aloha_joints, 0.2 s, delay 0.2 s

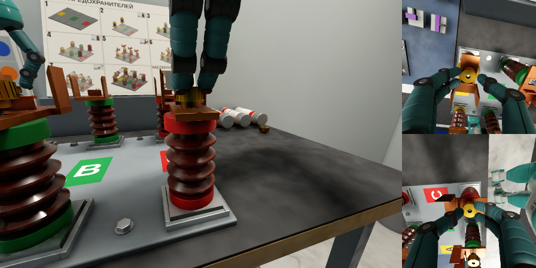R joints 126 66 -71 136 -68 88 109, 326 -105 152, 2 -1 -100, -98 19 -2, 17, tips 0 -18 145, 12 16 146, -12 17 146. L joints 124 48 -82 64 -76 95 -50, 621 136 152, -1 -1 -100, -6 -100 1, 29, tips 0 23 146, 12 -22 146, -12 -23 147. Torso joints 392. Base. Camera 180 -43 143, 85 -44 -29, -46 -89 0
[2.161, 0.836, -1.436, 1.111, -1.324, 1.650, -0.877, 0.23, 0.000, 0.023, 0.146, 0.012, -0.022, 0.146, -0.012, -0.023, 0.147, 2.205, 1.145, -1.242, 2.367, -1.182, 1.538, 1.910, 0.14, 0.000, -0.018, 0.145, 0.012, 0.016, 0.146, -0.012, 0.017, 0.146, 0.392, 0.000, 0.000, 0.000]

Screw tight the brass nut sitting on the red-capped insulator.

[2.166, 0.838, -1.434, 1.112, -1.324, 1.653, -0.876, 0.23, 0.000, 0.023, 0.145, 0.012, -0.022, 0.147, -0.012, -0.022, 0.147, 2.134, 1.127, -1.138, 2.356, -1.180, 1.603, 1.065, 0.21, 0.000, -0.022, 0.145, 0.012, 0.021, 0.146, -0.012, 0.021, 0.146, 0.391, 0.000, 0.000, 0.000]
